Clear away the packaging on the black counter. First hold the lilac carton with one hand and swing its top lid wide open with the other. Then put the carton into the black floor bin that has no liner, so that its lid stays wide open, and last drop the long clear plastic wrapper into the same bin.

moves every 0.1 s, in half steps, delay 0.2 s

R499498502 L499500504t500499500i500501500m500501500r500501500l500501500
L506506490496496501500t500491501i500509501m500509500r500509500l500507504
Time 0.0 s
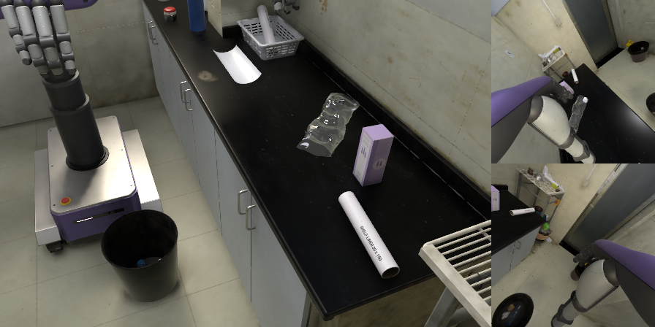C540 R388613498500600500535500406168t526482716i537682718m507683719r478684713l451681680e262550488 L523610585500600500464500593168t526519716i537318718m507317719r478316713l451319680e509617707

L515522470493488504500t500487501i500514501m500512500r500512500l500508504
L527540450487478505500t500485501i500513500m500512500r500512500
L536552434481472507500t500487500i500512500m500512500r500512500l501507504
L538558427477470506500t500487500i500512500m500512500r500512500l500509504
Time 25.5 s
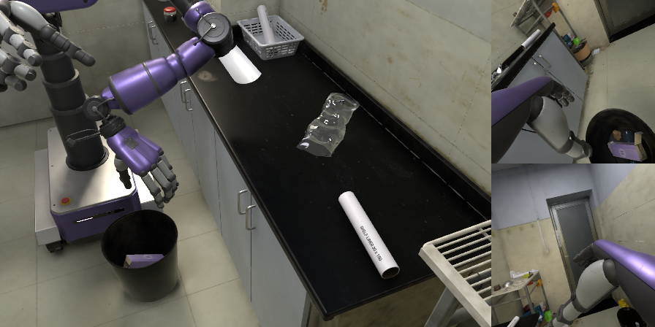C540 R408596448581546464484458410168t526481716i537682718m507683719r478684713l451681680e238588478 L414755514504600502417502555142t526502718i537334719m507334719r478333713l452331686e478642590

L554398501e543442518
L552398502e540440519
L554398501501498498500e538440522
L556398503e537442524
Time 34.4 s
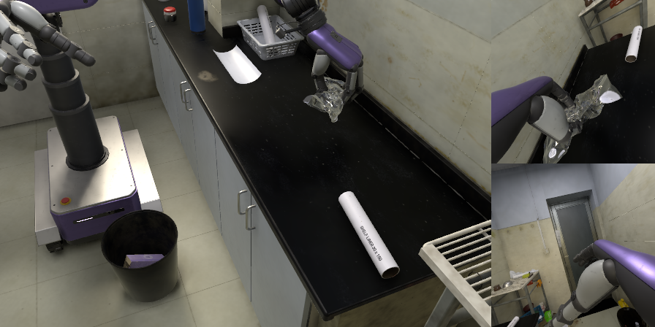C540 R408596449581546464484458410168t526481716i537682718m507683719r478684713l451681680e238588478 L576679540502600499410502544014t528440716i537402718m507399718r478401713l452398691e519590680

Lt499502501i500500501l500503500
Lt499503501r500502500
Lt499503501
Li500501500m500501500r500502500l500501500
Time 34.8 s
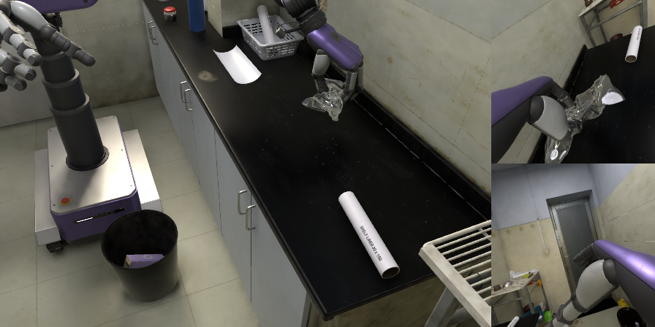C540 R408596448581546464484458410168t526481716i537682718m507683719r478684713l451681680e238588478 L576680540502600499410502544012t527440716i537403718m507401718r478404713l452401691e519590680

Ll500501500
Lm500501501
Lr500501500l500501500
hold
Lm500501500r500501500l500501500
Lt500501501
L479496497
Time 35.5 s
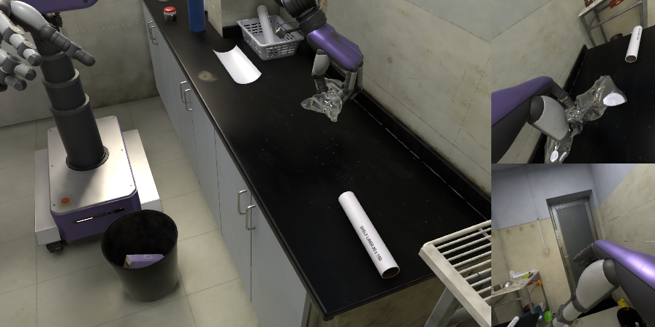C540 R408596448581546464484458410168t526481716i537682718m507683719r478684713l451681680e238588478 L576679540502600499410502544013t526442717i537404719m507402719r478407713l452404691e519590680

L453494491502500501500r500501500l500501500
L423494486504502501500t500499500i500501501m500501500r500502500
L401492481506502501500l500501500e504500450
L388494478509502502500t500498500i500502500m500502500l500501500e505496437
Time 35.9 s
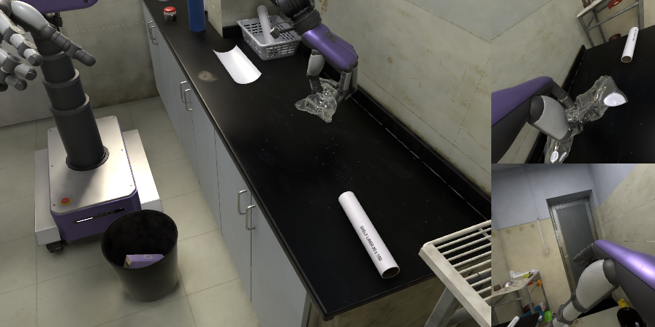C540 R408596449581547464484458410168t526481716i537682718m507683719r478684713l451681680e238588478 L570679539501600500410501544014t526443718i537404719m507402719r478407713l452404691e519591679

L388492478509502502500r500502499l500502500
L388496480509502504500t500498500i500502500m500502500
L388496478510502506500t500498500l500502500
L388494478510504508500t500498500i500502500r500502500
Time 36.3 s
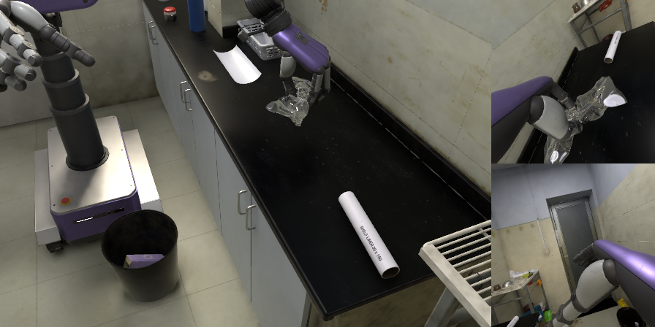C540 R408596448581547464484459410168t526481716i537682718m507683719r478684713l451681680e238588478 L547678535503600503410501544011t526442718i537405719m507404719r478409713l452406691e519590675

L388494478510504506500t500497500m500502500l500502500e500498416
L388494478510502506500i500502500
L386494478510502506500i500502500m500502500
L386496478510504506500t500497499i500503499
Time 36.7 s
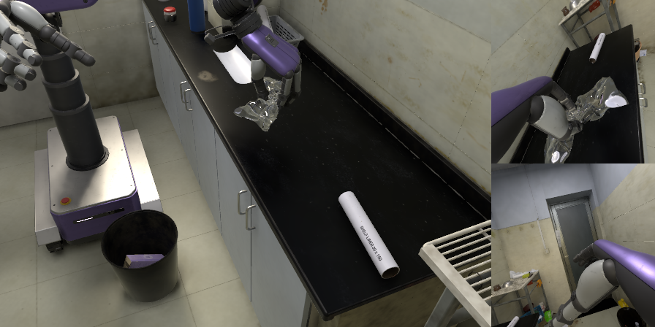C540 R408596448581546464484458410168t526481716i537682718m507683719r478684713l451681680e238588478 L524677530501600507411498545008t526441718i537406720m507406719r478411713l452408691e520590665

L386496478509504504500t500497499i500503499m500502499e491502401
L386496478509502504500m500502500e484500393
L386498478509502504500e483502395
L388502478509504504500e476506391
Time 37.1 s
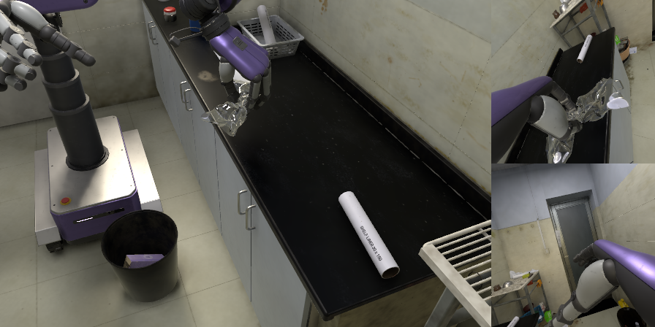C540 R408596449581547464484458410168t526481716i537682718m507683719r478684713l451681680e238588478 L500676526500599512411495546005t526439718i537408719m507408719r478412713l452409691e519590650

L387516482509504504500e471512390
L388520480507504502500
L389532483509506502500t500498500
L393542483508506500500
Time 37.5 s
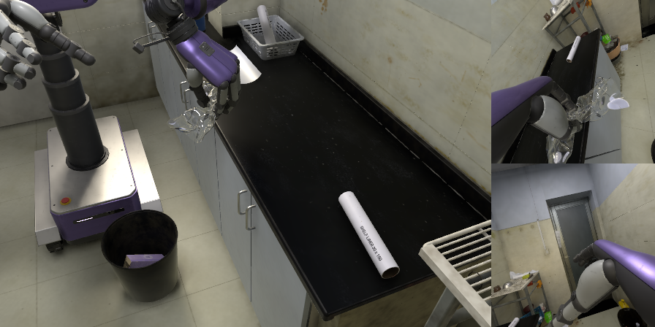C540 R408596448581546464484458411168t526481716i537682718m507683719r478684713l451681680e238587478 L476677521500599516412492546004t526439718i537409719m507408720r478412713l452409691e515590631

L398552485508506500500e455530400
L405564488506506501500i500502500e453532408
L413570490504506499500
L422580494503506497500t500498500m500501500
